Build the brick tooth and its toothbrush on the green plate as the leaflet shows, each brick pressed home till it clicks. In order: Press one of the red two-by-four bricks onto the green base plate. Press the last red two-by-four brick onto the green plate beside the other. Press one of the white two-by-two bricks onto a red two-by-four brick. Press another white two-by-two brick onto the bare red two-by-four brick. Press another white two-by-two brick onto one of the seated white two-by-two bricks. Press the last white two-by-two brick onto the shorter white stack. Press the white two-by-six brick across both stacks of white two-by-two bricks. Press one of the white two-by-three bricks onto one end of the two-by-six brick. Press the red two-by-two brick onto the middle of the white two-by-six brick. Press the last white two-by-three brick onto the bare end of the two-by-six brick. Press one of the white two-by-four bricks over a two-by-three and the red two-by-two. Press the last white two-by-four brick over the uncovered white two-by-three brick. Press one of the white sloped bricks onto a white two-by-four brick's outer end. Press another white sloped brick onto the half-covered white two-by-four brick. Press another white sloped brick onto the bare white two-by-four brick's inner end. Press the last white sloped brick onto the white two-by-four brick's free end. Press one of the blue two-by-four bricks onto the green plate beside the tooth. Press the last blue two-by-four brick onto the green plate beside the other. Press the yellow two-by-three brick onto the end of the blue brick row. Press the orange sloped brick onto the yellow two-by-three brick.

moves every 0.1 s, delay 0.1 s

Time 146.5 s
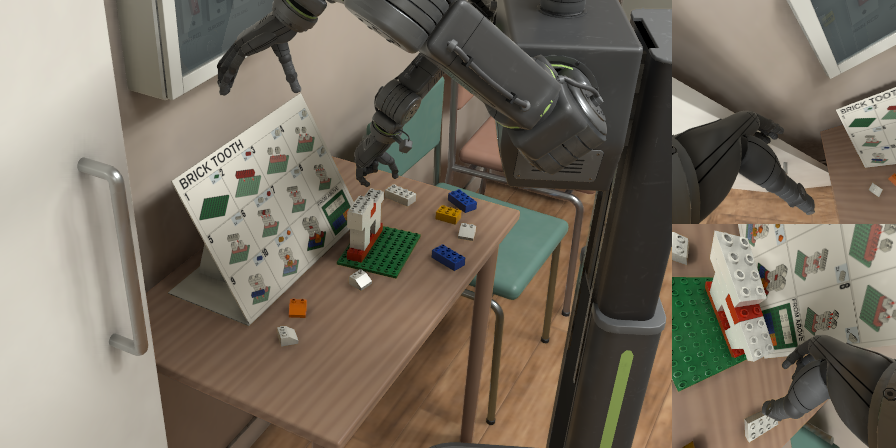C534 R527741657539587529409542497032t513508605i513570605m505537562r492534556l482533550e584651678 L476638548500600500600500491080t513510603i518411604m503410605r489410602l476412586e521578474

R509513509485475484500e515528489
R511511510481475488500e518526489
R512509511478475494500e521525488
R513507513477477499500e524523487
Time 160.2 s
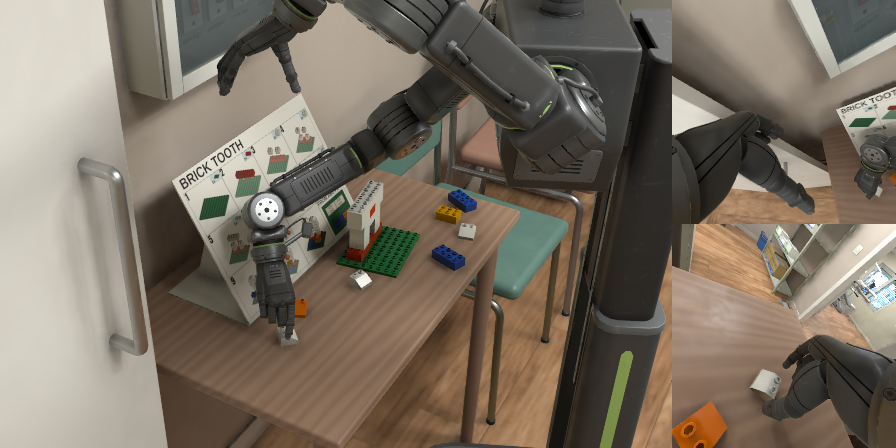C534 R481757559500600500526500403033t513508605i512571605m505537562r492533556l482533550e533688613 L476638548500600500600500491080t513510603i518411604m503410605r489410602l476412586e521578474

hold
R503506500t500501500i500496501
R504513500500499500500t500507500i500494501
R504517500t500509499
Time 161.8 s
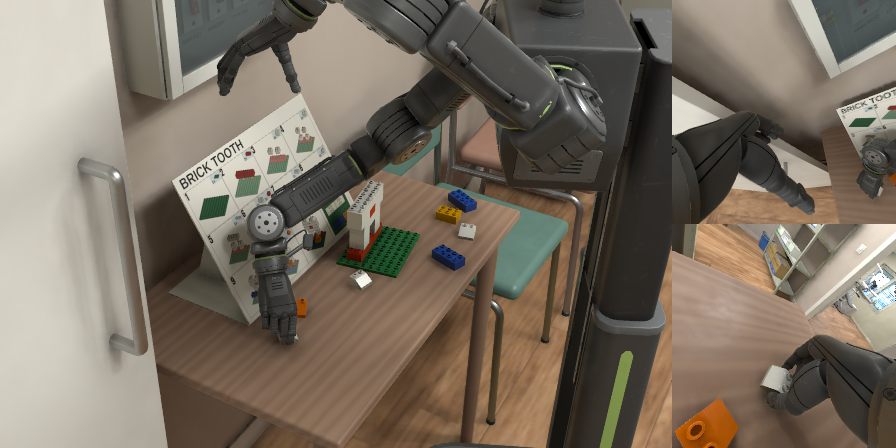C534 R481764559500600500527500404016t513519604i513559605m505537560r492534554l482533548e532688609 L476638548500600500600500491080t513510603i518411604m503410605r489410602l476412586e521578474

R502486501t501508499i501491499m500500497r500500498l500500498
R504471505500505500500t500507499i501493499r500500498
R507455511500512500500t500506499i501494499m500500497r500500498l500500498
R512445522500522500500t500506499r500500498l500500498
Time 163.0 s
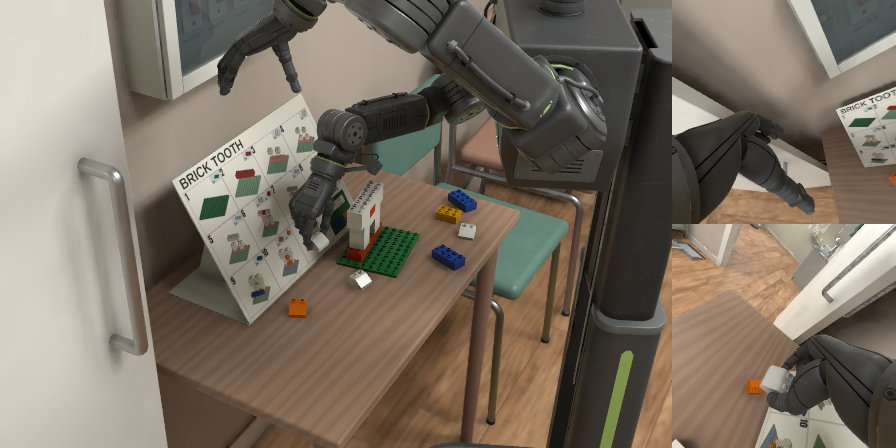C534 R497727588500600500431500427017t513519604i513559605m505538556r492535549l482534545e569688652 L476638548500600500600500491080t513510603i518411604m503410605r489410602l476412586e521579474

R528477551500554500500e559497510
R528487552500555500500e559501499
R528497553500555500500
R528507552501554500500
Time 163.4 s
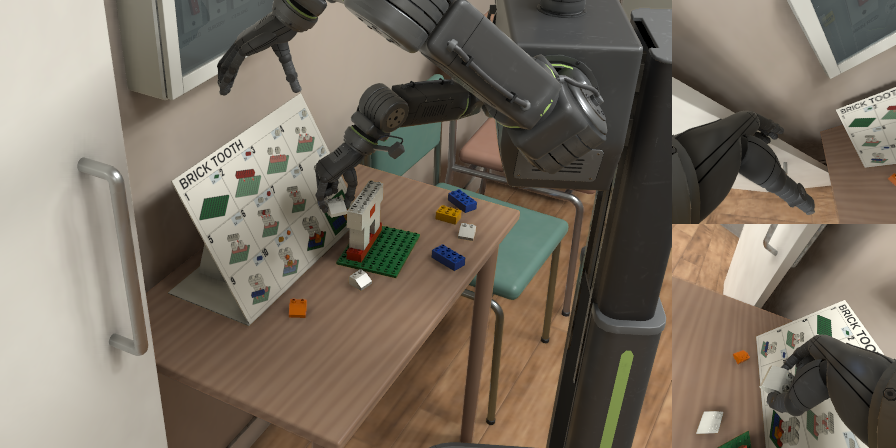C534 R505721604500600499402500479017t512519604i513559605m505538556r492535549l482534545e588687654 L476638548500600500600500491080t513510603i518411604m503410605r489410602l476412586e521578474

R527515550501551500500
R524519543501544500500
R519520533501534500500
R513519521501523500500
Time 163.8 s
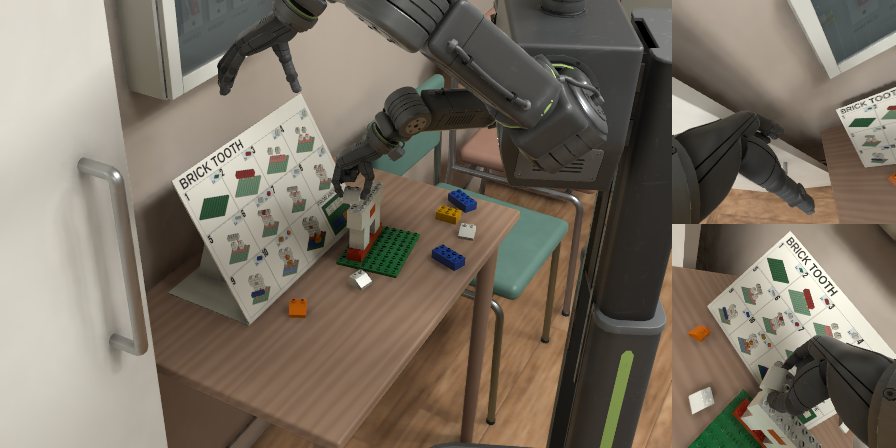C534 R513726619500600499404500529017t512519604i513559605m505538556r492535549l482534545e603690647 L476638548500600500600500491080t513510603i518411604m503410605r489410602l476412586e521578474

R508517511
R504513505
R502508501
Rt501504500i500496500r500500501
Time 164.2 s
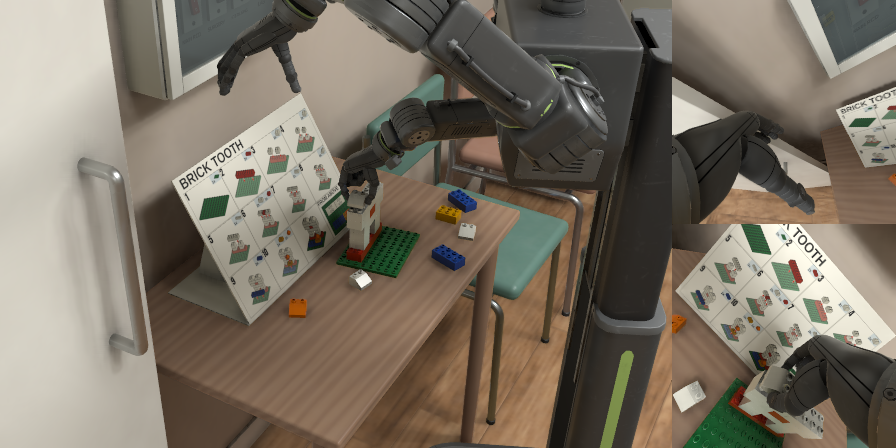C534 R514731622500600499408500539017t512519604i513559605m505538556r492535549l482534545e606691644 L476638548500600500600500491080t513510603i518411604m503410605r489410602l476412586e521578474

hold
hold
Rt501506499i500495499
hold
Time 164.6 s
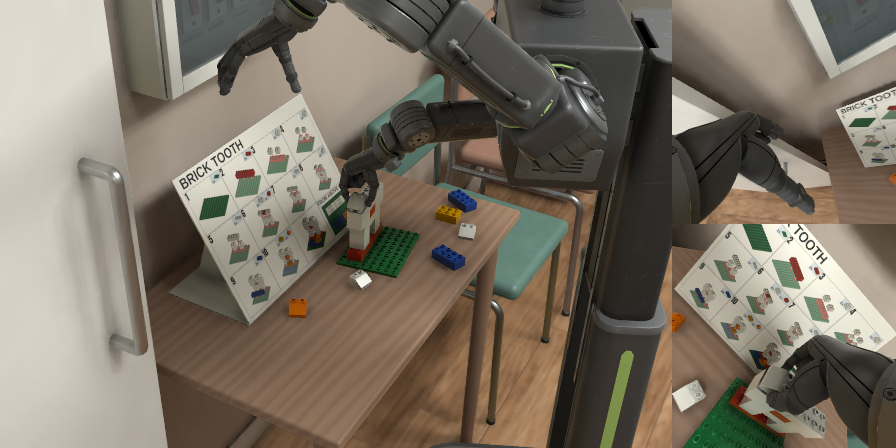C534 R514732622500600500408500539017t513519604i513560605m505538556r492535550l482534545e606691644 L476638548500600500600500491080t513510603i518411604m503410605r489410602l476412586e521578474

hold
R500500500501500500500
R500501499501499500500
R500502499
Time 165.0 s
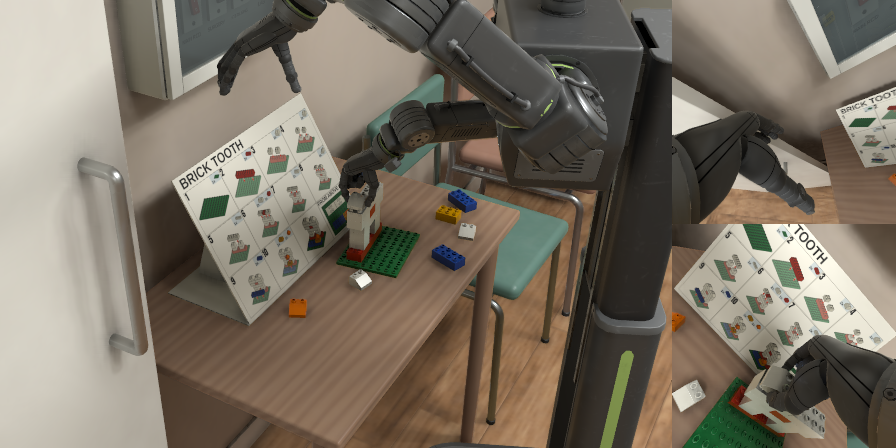C534 R514732622500600500408500538017t513519604i512560605m505538556r492535550l482534545e606691643 L476638548500600500600500491080t513510603i518411604m503410605r489410602l476412586e521578474

R501503499
hold
R501502500
hold
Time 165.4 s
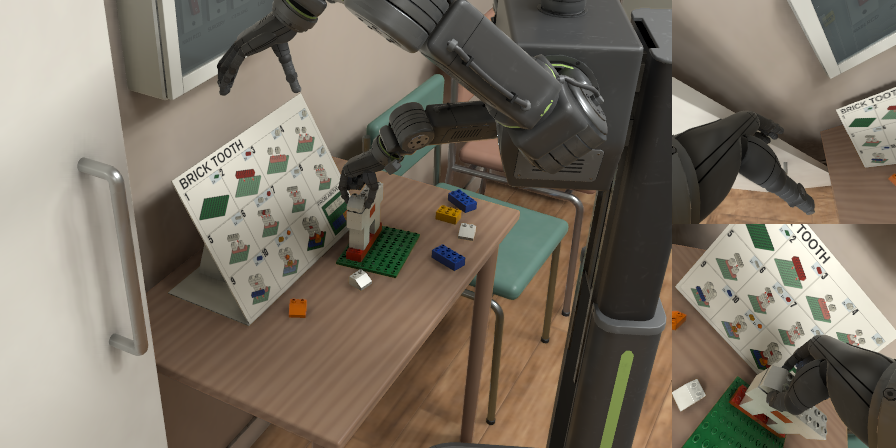C534 R514733622500600500407500538017t513519604i512560605m505538556r492535550l482534545e606691643 L476638548500600500600500491080t513510603i518411604m503410605r489410602l476412586e521578474

hold
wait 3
R501504500t500515496i502484496m500499501l500500501
R501507500t502529490i505471489
R501509500t504541480i507461479m500500499r500500499l500500499
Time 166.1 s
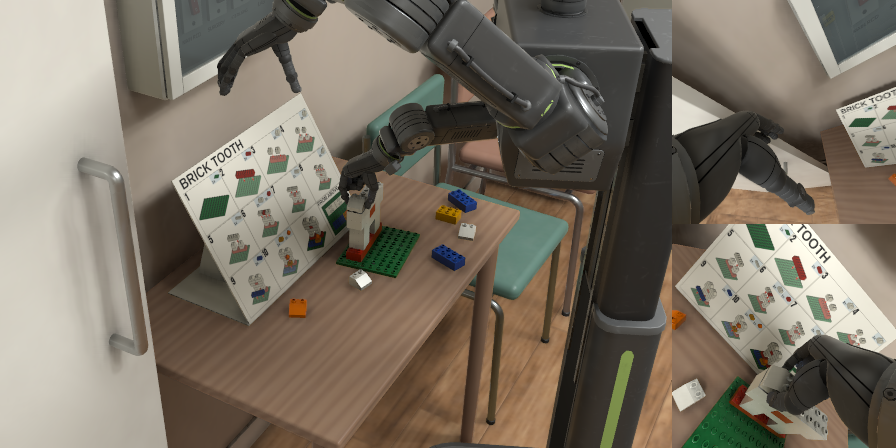C534 R514733622500600500407499538015t512520604i512558605m505537557r492535550l482534546e606691643 L476638548500600500600500491080t513510603i518411604m503410605r489410602l476412586e521578474

R501511500i508461478m500500498r500500498
Rt506541479
R501508500t505540480m500500498r500501498l500501499
Rl500501499
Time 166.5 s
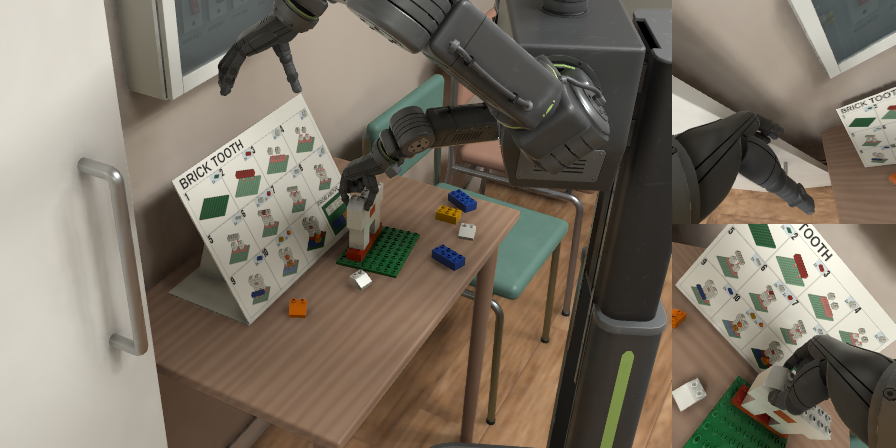C534 R514734621499600501408499538014t512522604i513559605m505537555r492535549l482534544e606691643 L477637547500600500600500491080t513510603i518411604m503410605r489410602l476412586e520578474

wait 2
R500504501t502522493i503478493
R500500501t501500500i500499500
R500499501t500499500i500501500
Rt500499500i500502500
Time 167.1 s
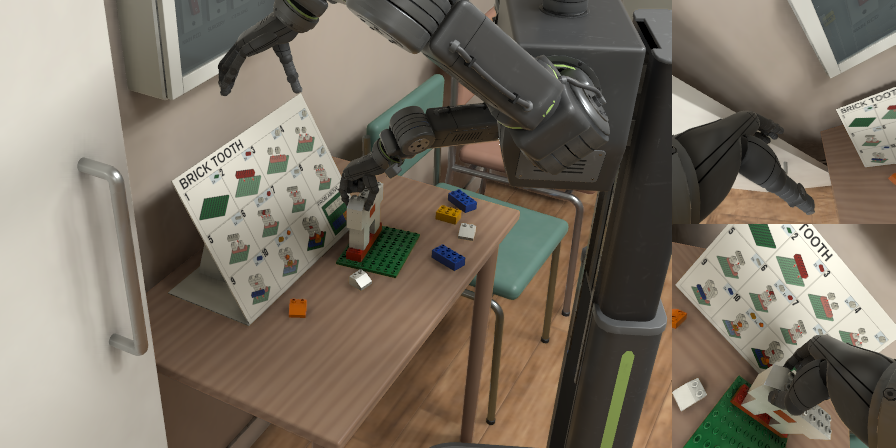C534 R514734621500600500408500538016t512520604i512560605m505537554r492536548l481535543e606691643 L476638548500600500600500491080t513510603i518411604m503410605r489410602l476412586e520579474

R501497500t500499500i500502500
R502494499t500499500i500502500
R502487499t500490500i500509500m500500503r500498502l501498502
R501479502500501500500t500489500i500510500m500500505r500498503l500499502
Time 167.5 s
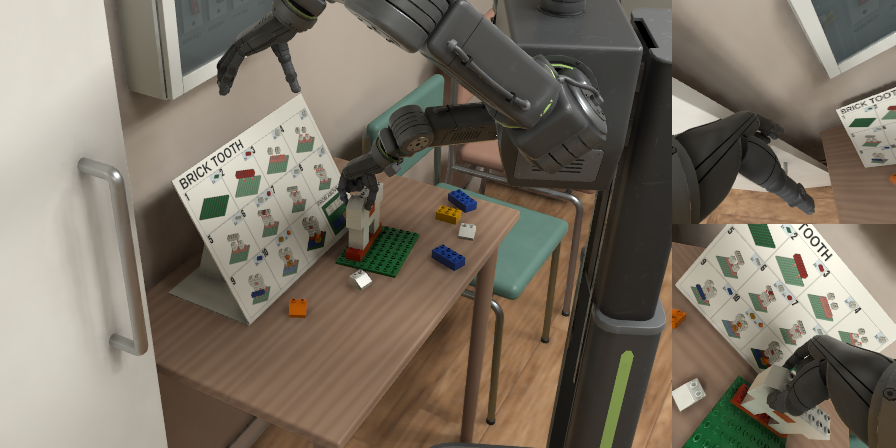C534 R514733622500600500408500538019t512518604i512562605m505537554r492536548l481535543e606691643 L476638548500600500600500491080t513510603i518411604m503410605r489410602l476412586e521578474

R498468512499505501500t501491500m500499506r500499506l501498505
R496460526497510502500t501497500i501502500m500500505e494492515
R494464544494516503500m500500504r500500503l500500503
R492474559493522504500r500500502l500500501
